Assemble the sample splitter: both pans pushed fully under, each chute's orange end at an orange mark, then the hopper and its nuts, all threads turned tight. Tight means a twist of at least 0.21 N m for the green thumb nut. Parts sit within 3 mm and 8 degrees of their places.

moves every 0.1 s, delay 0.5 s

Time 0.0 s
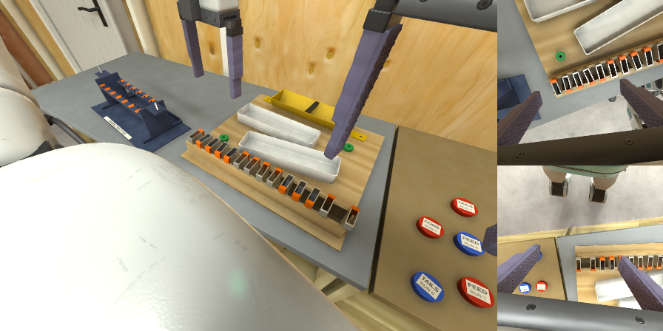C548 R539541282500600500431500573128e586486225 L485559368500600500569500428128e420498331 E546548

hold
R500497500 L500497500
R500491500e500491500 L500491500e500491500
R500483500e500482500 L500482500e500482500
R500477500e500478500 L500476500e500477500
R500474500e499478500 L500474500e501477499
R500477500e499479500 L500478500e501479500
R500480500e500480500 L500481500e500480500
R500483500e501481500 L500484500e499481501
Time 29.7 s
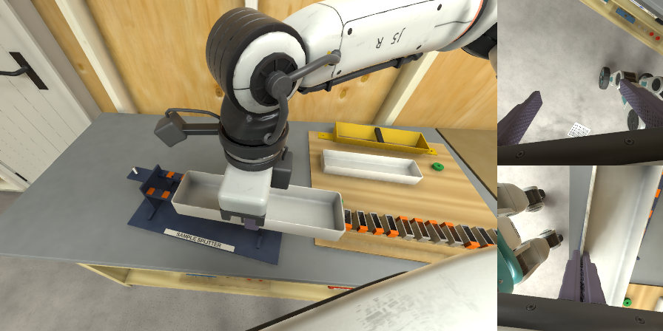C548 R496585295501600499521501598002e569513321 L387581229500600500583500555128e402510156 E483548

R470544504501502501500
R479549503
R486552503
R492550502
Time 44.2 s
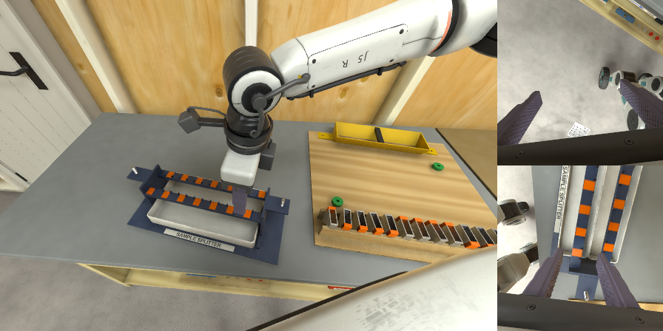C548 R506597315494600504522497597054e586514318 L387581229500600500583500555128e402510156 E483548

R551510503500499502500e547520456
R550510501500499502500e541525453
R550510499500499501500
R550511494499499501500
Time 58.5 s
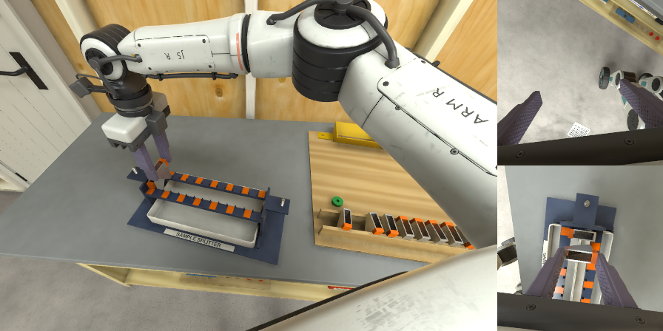C548 R448602336492600502526500597051e526524315 L387581229500600500583500555128e402510156 E483548

hold
R500500500
hold
hold
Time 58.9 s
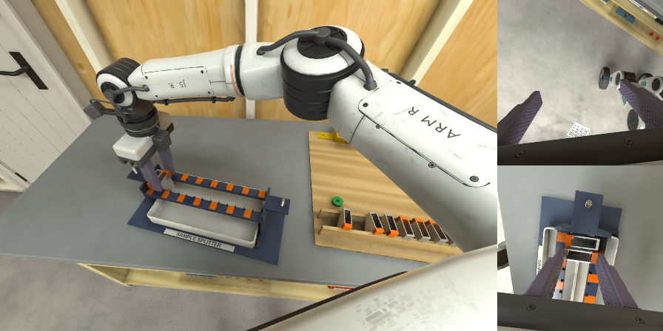C548 R447609336492600502526500597062e524530315 L387581229500600500583500555128e402510156 E483548

R503482500
R508466499500500500506
R523464496
R538472492500499499500
R548483491
R553493490499499499500e551483510
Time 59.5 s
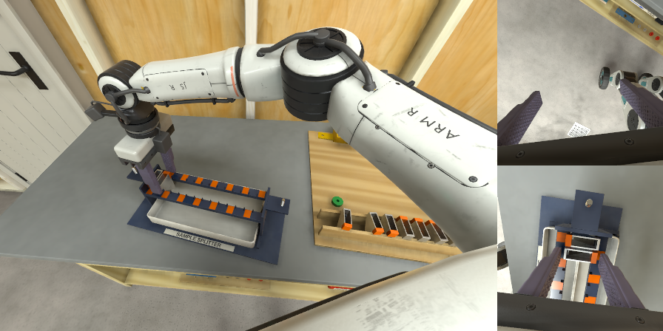C548 R448608336492600502526500597062e525528316 L387581229500600500583500555128e402510156 E483548

R555500490499498498500
R555503490
R555505490499499498500
R555505490499499498500
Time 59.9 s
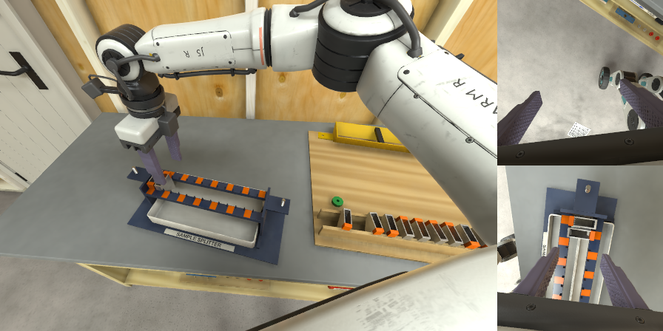C548 R460594334492600503525499597068e542518320 L387581229500600500583500555128e402510156 E483548

R555504490499499498500
R555504490499499498500
R555505489499498498500e548501487
R555505490499498497500
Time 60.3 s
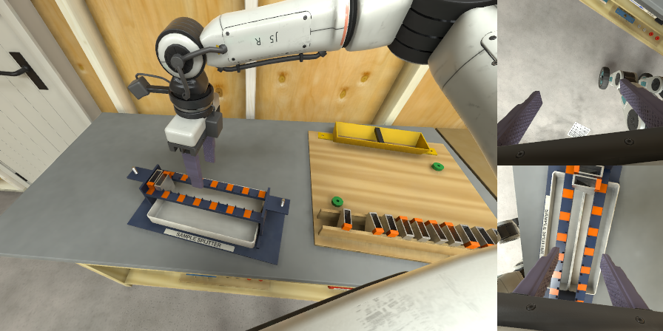C548 R483594330493600502523499597068e565514322 L387581229500600500583500555128e402510156 E483548

R555504490
R555504490499499498500
R554505490499499498500
R554505490499499498500
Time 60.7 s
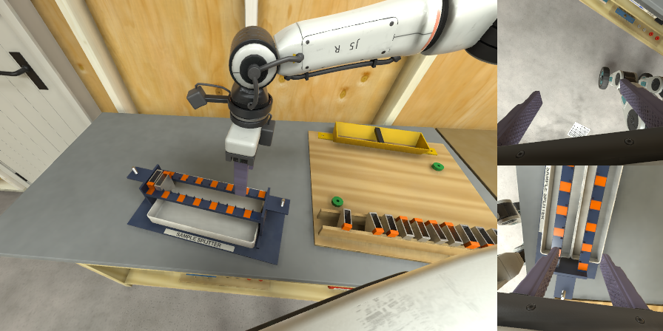C548 R507596325495600502521499598068e587514318 L387581229500600500583500555128e402510156 E483548

R553507490499498498500
R550510490
R546516492500499498500
R541521493500499498500
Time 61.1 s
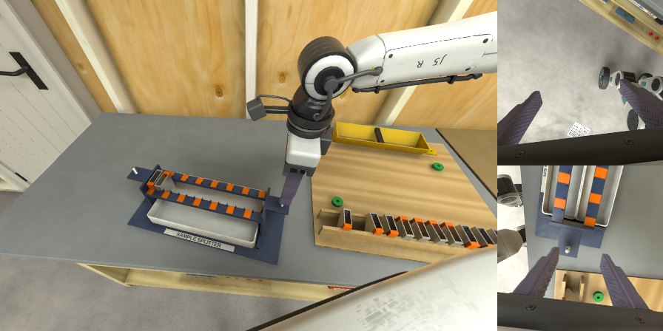C548 R534598320497600501519500598068e609519307 L387581229500600500583500555128e402510156 E483548

R533528494
R523533496499500498500
R513534498
R505531499
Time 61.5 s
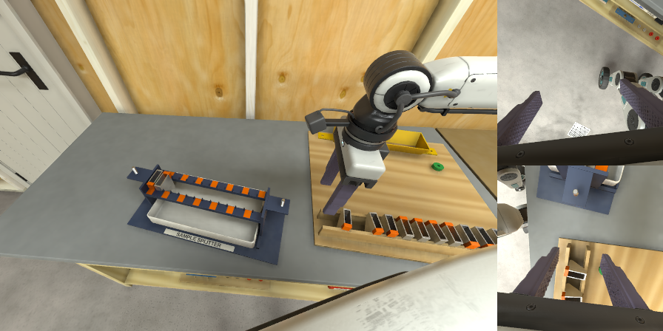C548 R553601316498600500518500598068e627530289 L387581229500600500583500555128e402510156 E483548

R502519500
hold
R500500500
hold
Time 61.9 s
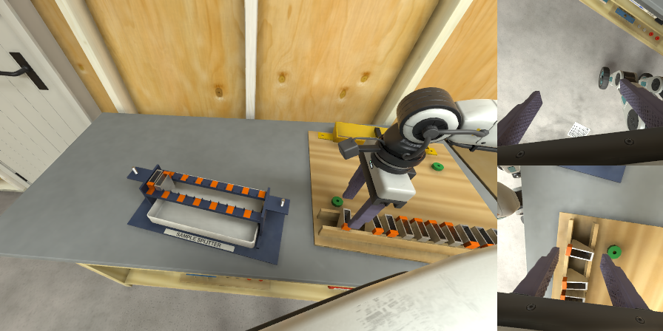C548 R566614314500600499517501599068e633536280 L387581229500600500583500555128e402510156 E483548

hold
R499499500500503500500
R499499500500506500500
R500500500500506500500
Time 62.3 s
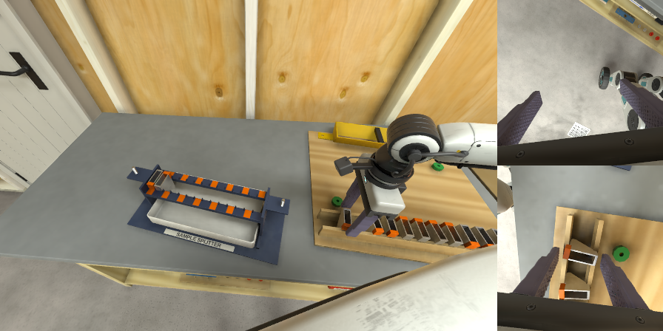C548 R567621313500600500517500599068e632537281 L387581229500600500583500555128e402510156 E483548

R500500499500506500500
hold
R500500500
hold
R500500500500500500460
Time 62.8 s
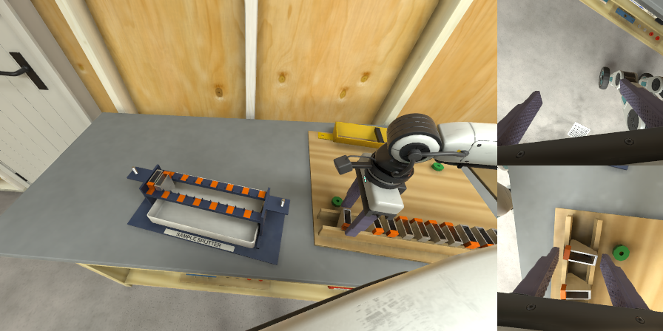C548 R567621313500600500522500597068e632537281 L387581229500600500583500555128e402510156 E483548

R500500500500500500460
R500500500500500500460
hold
R500500500500500500460
R500500500500500500490
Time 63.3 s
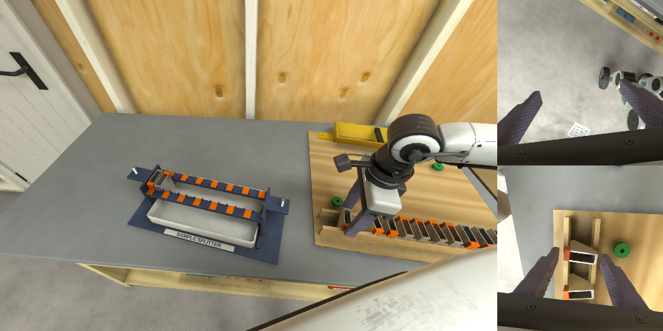C548 R567621313500600500527500596068e632537281 L387581229500600500583500555128e402510156 E483548

R500491500500500500490
R500475500500500500490
R498461500
R494454500
R487454502
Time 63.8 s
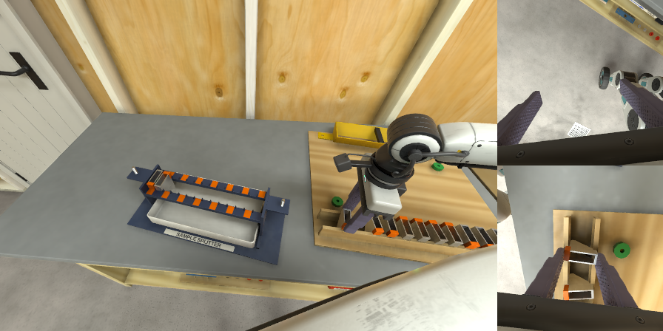C548 R567621313500600500527500596051e632537281 L387581229500600500583500555128e402510156 E483548

R477457505
R467463507e478472534
R459472507500500500500e471468537
R455480508e465470537
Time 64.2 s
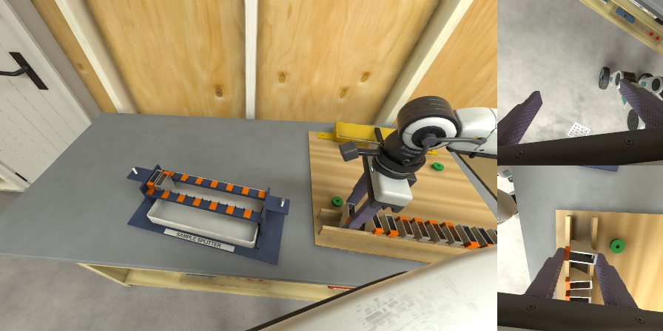C548 R566608313500600500527500596051e633536280 L387581229500600500583500555128e402510156 E483548

R452486509e462474535
R450491509
R449495509
R449498509
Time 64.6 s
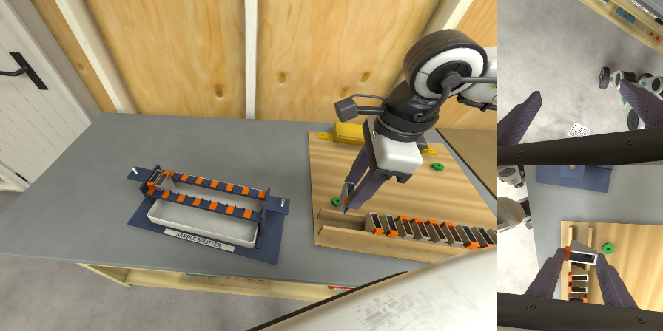C548 R555590316500600500527500596051e623524293 L387581229500600500583500555128e402510156 E483548

R450500509
R450501510e453491518
R450501510e452491514
R450500509
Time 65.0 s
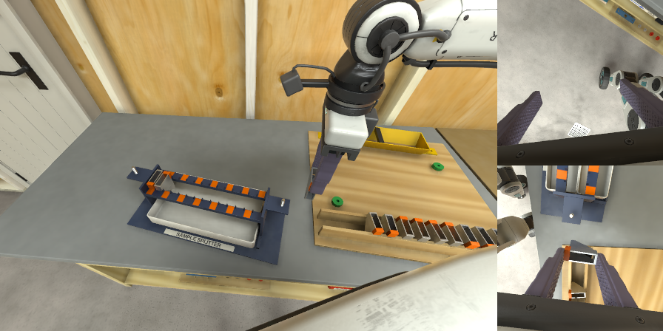C548 R533585319501600500527500596051e604514309 L387581229500600500583500555128e402510156 E483548

R450501509
R450501510501499501500
R450500510
R450500510
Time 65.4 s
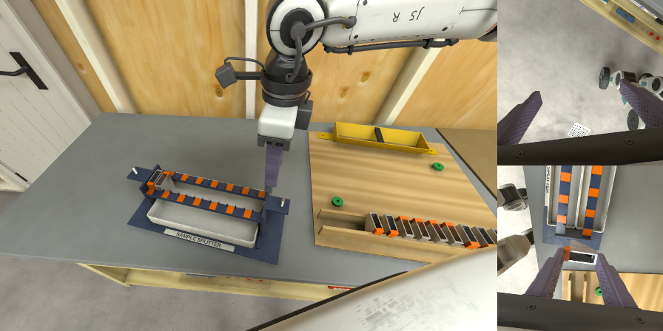C548 R508584324501600499527500596051e582510318 L387581229500600500583500555128e402510156 E483548

R450501510
R450502511
R450504511
R457509510
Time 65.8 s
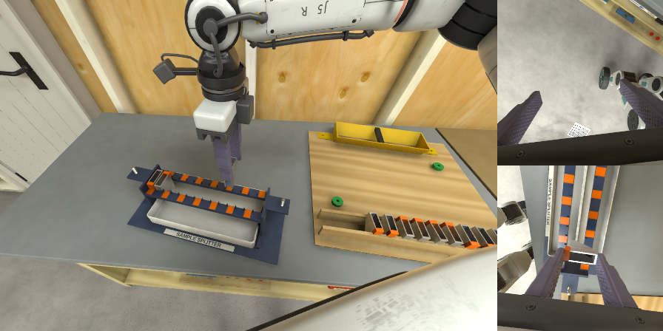C548 R489585328501600499526500597051e560511321 L387581229500600500583500555128e402510156 E483548

R469517507
R482518505
R493509504
R500502502
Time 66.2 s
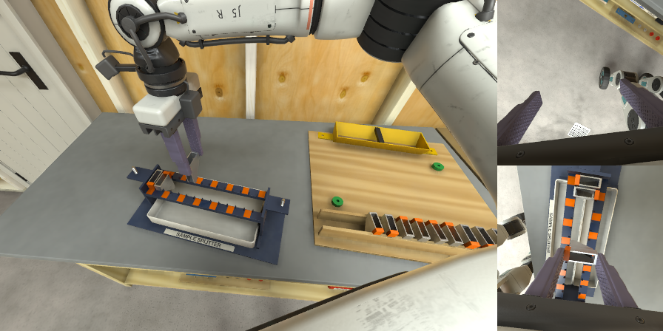C548 R464586332501600499526501597051e537515318 L387581229500600500583500555128e402510156 E483548

hold
hold
hold
R499511501499500499500
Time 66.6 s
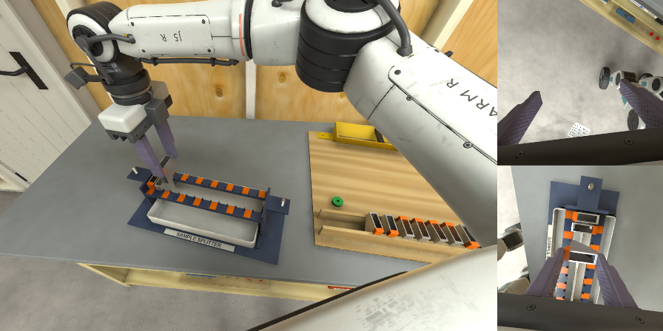C548 R454592334500600500526500597051e527520315 L387581229500600500583500555128e402510156 E483548

R498522502499500498500
R496531502
R496532502
R497527500
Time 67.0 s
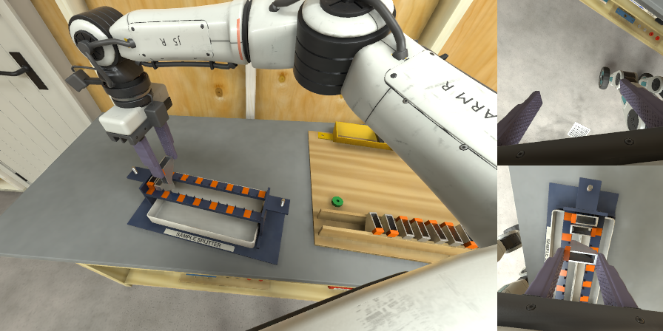C548 R454592334500600500526500597051e527520315 L387581229500600500583500555128e402510156 E483548

R499519500501500500511
R500510500
hold
hold
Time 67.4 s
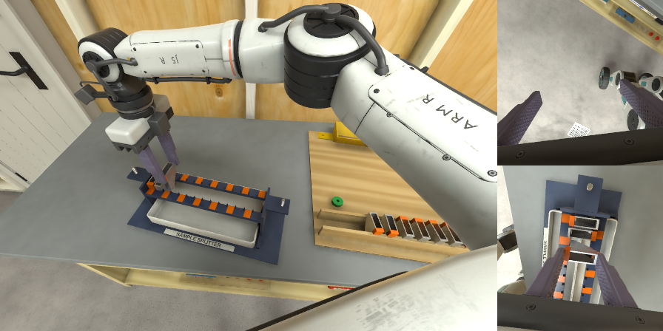C548 R453602335502600499526500597051e523527314 L387581229500600500583500555128e402510156 E483548

hold
hold
hold
hold
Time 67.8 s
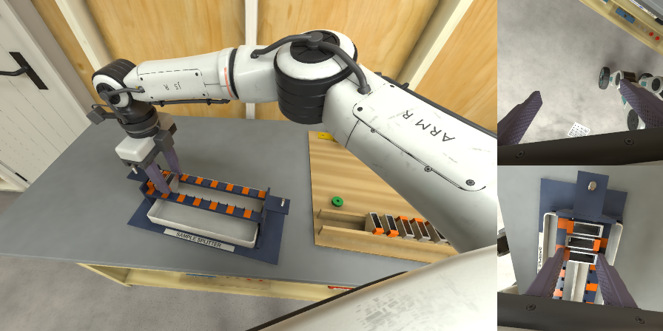C548 R453609335502600500526500597051e523530314 L387581229500600500583500555128e402510156 E483548

R505484500
R513470500500499500506
R530474499e534474512
R547486497e550479517
R554496497499499500500e556486516
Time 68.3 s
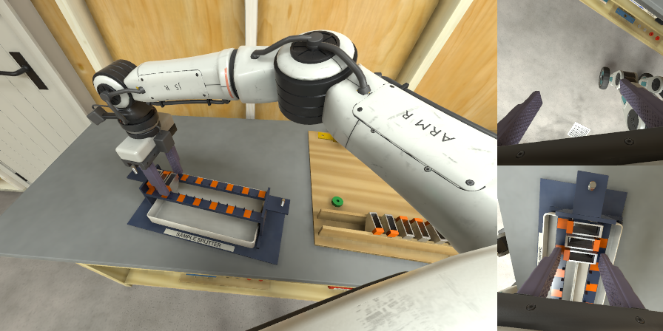C548 R453609335502600500526500597062e523530314 L387581229500600500583500555128e402510156 E483548

R555501498
R555503498
R555503497499499500500
R556504497
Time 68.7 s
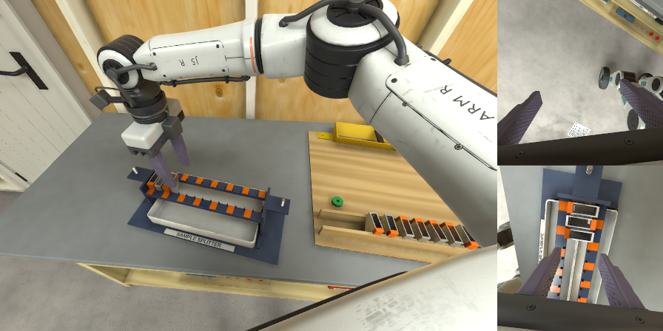C548 R465599335502600501525499597067e537521319 L387581229500600500583500555128e402510156 E483548

R556504498
R555503498500499499500
R555503498
R555503498499499499500e550502484
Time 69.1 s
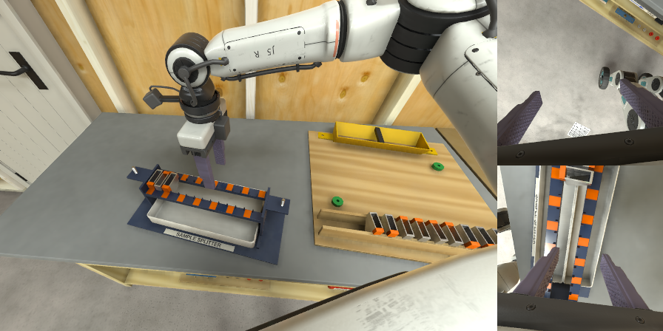C548 R492600333500600500523500597068e562517323 L387581229500600500583500555128e402510156 E483548

R555503498e549503480
R554503497500499500500e548506476
R554503497
R554503496499499499500
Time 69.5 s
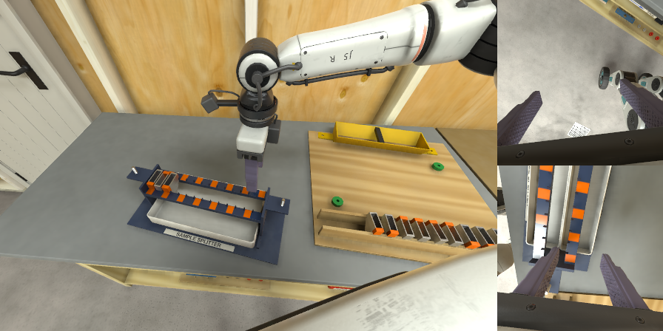C548 R517601332500600500522500598068e586518319 L387581229500600500583500555128e402510156 E483548

R555503495
R554503494500499499500
R554503493
R554503491500499499500
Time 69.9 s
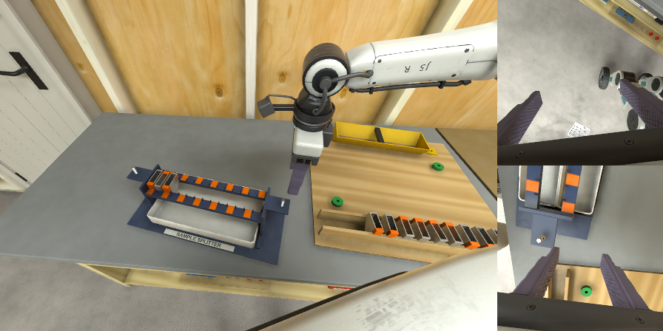C548 R538602331500600500521500598068e608521308 L387581229500600500583500555128e402510156 E483548

R554503488
R552503484500499500500
R550504480
R546505475e512530445
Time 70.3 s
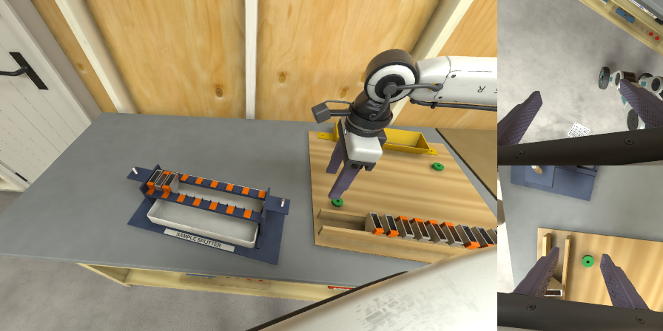C548 R562604328500600500519500598068e627530290 L387581229500600500583500555128e402510156 E483548

R541508470499499499500e506530446
R533517472e501524452
R526525478e498517461
R516531487
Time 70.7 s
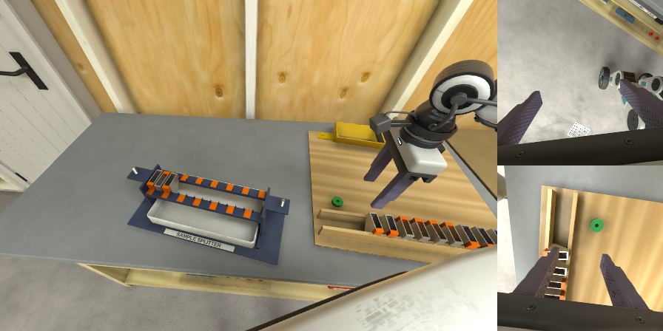C548 R585605321499600501518500598068e637542266 L387581229500600500583500555128e402510156 E483548

R507530495500500499500
R502518499
R500506500
hold
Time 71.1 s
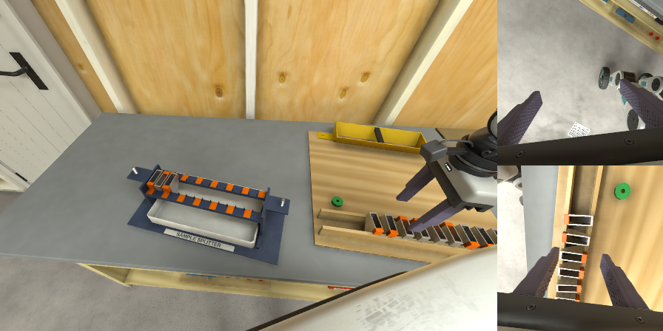C548 R600612309499600500516500599068e638553245 L387581229500600500583500555128e402510156 E483548

hold
hold
R500500500500500500460
R500500500500500500460
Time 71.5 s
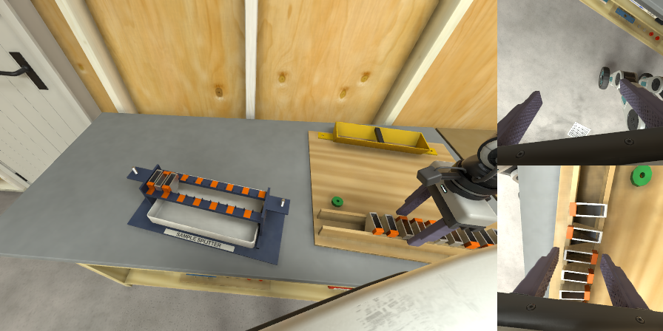C548 R601621307500600500516500599068e638553242 L387581229500600500583500555128e402510156 E483548

R500500500500500500460
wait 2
R500500500500500500460
R500497500500500500490
R500482500500500500490
R498465501500500500490e500502505
R489456502
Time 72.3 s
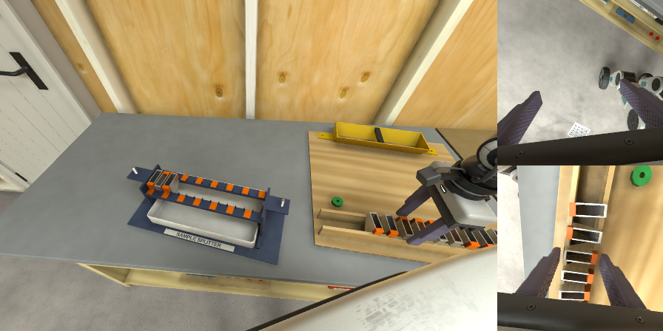C548 R601621308500600500516500599051e638553242 L387581229500600500583500555128e402510156 E483548

R478456504e503486527
R464466506499501500500
R453477508
R448486509500501500500
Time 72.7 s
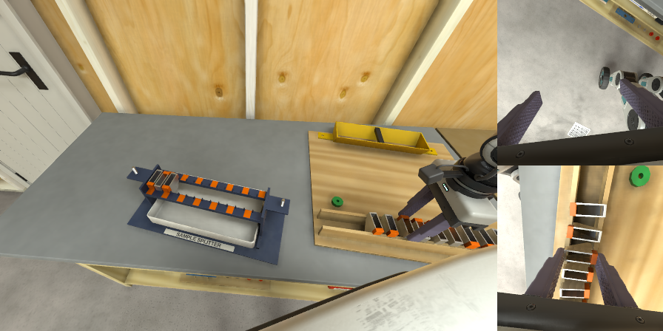C548 R601615308500600500516500599051e638553242 L387581229500600500583500555128e402510156 E483548

R446492509
R446495509500501501500
R446495509
R445495510500501501500
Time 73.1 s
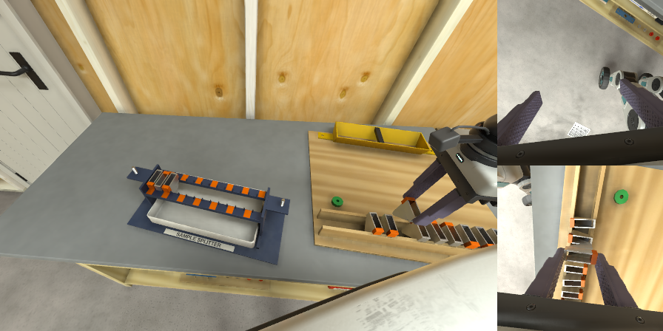C548 R589598310500600500517500598051e639545259 L387581229500600500583500555128e402510156 E483548

R445495510e463473550
R445496510500501502500e458474544
R446495510501502502500
R446495510
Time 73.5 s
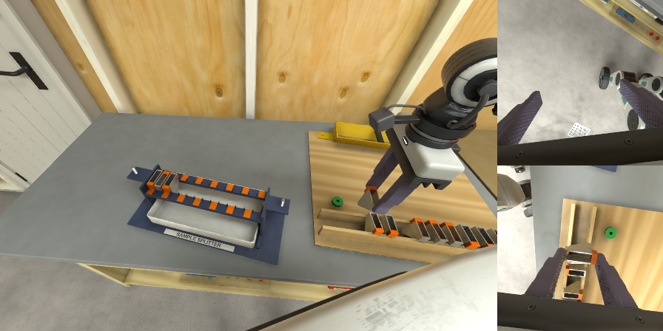C548 R566595314501600500519500598051e631532284 L387581229500600500583500555128e402510156 E483548

R445496511500501501500
R445496510
R445495510501501501500e448488521
R446495510501501501500
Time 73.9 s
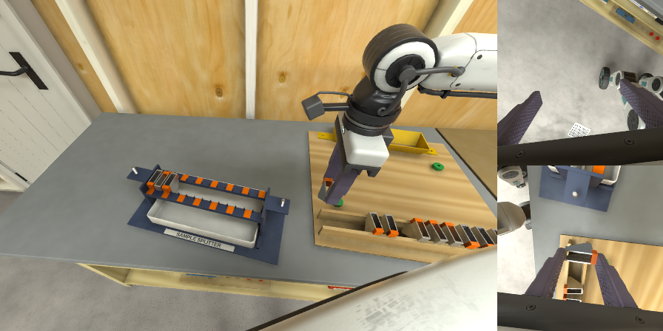C548 R539592319501600500520500598051e612521305 L387581229500600500583500555128e402510156 E483548

R447495510501501501500
R446495510500501501500
R446495511500501501500
R446495511501501501500
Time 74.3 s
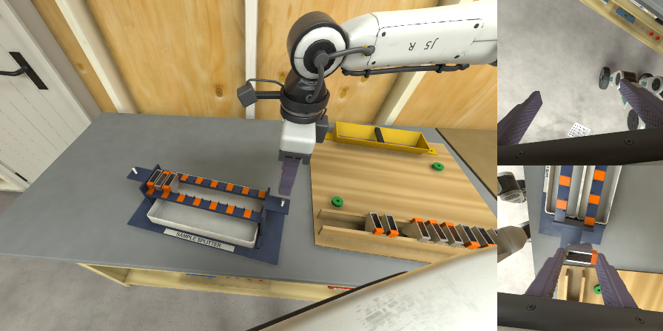C548 R515590323501600499522500598051e589516317 L387581229500600500583500555128e402510155 E483548

R446495510
R446497510501501501500
R449500511
R459509509501501501500
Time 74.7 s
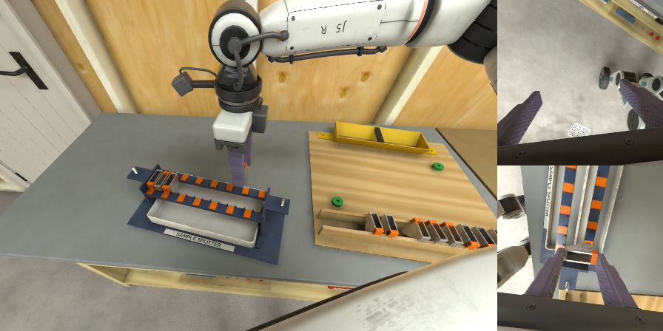C548 R494588327501600499523501597051e565514322 L387581229500600500583500555128e402510156 E483548

R471517507
R485513505
hold
hold
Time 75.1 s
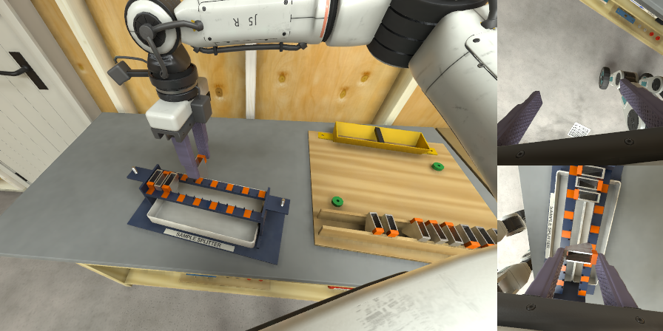C548 R468587331501600499525501597051e541517320 L387581229500600500583500555128e402510156 E483548

R501500501
hold
hold
R500511501
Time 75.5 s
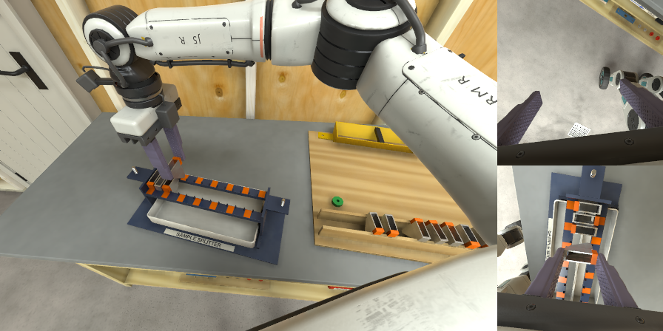C548 R459591333500600500525500597051e533520318 L387581229500600500583500555128e402510156 E483548

R499524501
R496532501
R495532501e492512499
R497526501e494511500
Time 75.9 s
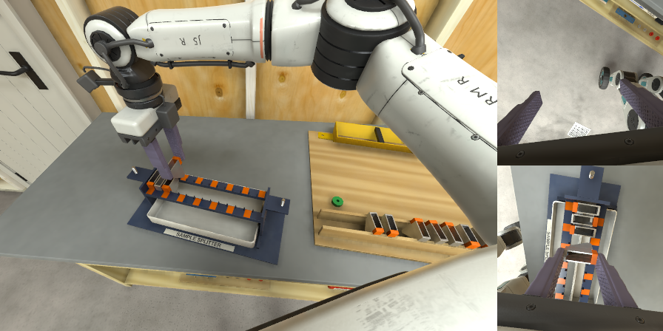C548 R460592333500600500525500597051e533520318 L387581229500600500583500555128e402510156 E483548

R499518501500501500511e498508500
R500510500e499505500
hold
R500500500
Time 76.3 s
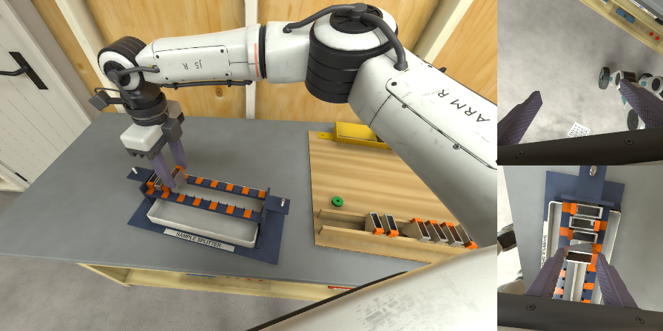C548 R458604333500600500525500597051e531526318 L387581229500600500583500555128e402510155 E483548

hold
hold
hold
hold
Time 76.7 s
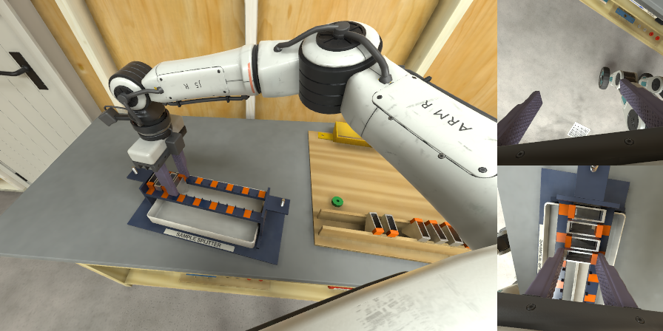C548 R458609334500600500526500597051e530529318 L387581229500600500583500555128e402510156 E483548

R502483500
R507467499500499500506
R521464496
R537471494
R547482492500499500500
R551492491
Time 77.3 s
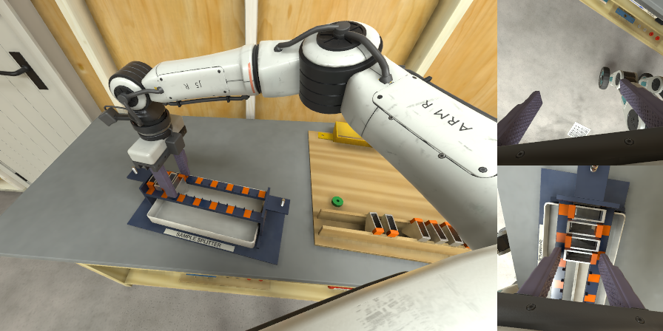C548 R459604333500600500526500597062e531527318 L387581229500600500583500555128e402510155 E483548

R552499491499499499500
R553503491499499499500
R553505491
R553504491499499499500
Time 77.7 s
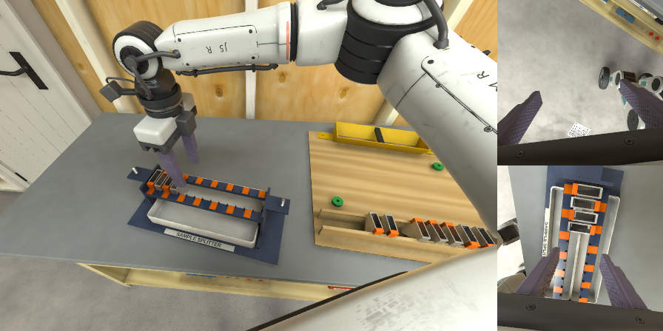C548 R472594331499600501525500597068e547518321 L387581229500600500583500555128e402510156 E483548

R553504490499498499500e550500491
R553504491e549501487
R553504491500499499500e550503483
R553504490
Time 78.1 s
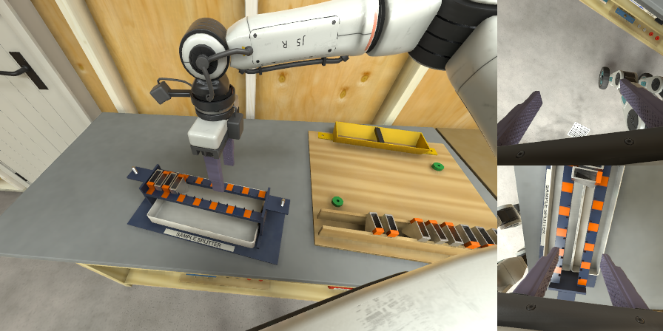C548 R495594327499600501523500597068e570517322 L387581229500600500583500555128e402510156 E483548

R553504491499499499500
R553504491
R552504491500499499500
R552503491500498499500
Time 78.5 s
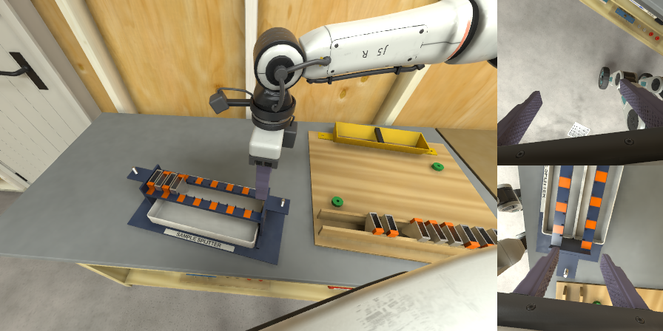C548 R521596322499600501521499598068e593517316 L387581229500600500583500555128e402510156 E483548

R552503491
R552504491
R550507491499499499500
R548510492
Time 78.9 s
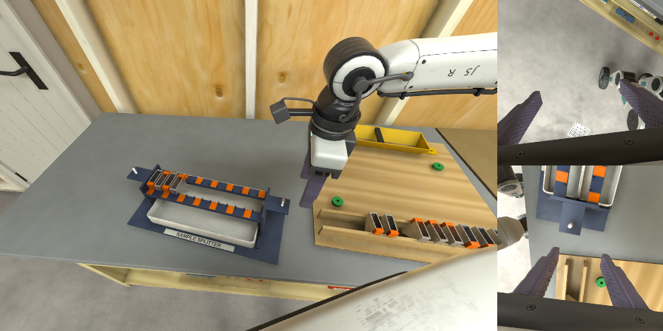C548 R541597318499600501520500598068e615524303 L387581229500600500583500555128e402510156 E483548

R544516493500499499500
R539521494
R531528495500499499500e507515467
R522532497e504513476
